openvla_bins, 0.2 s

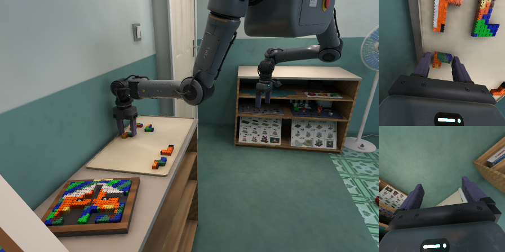R 430 -134 1391, 3 91 41, -72 30 -62, 94. L -279 29 1077, 3 91 41, 95 10 -28, 50. Base. Camera 481, -2 -91 -40

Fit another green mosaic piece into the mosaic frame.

128 128 128 128 128 128 255 128 128 128 128 128 128 80 128 128 128
